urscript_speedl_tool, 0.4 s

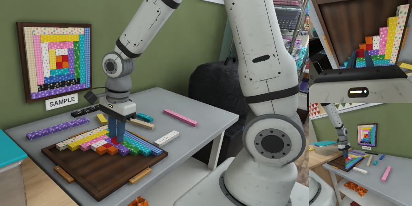R -83 366 617, 0 100 0, -76 0 65, 24. Base. Camera 434, 4 37 93, 100 -9 0

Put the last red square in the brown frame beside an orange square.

speedl(in_tool([0.071, 0.004, 0.030, 0.00, -0.02, -0.02]), a=5)
rq_move(211)
set_base([0.000, 0.000, 0.000])
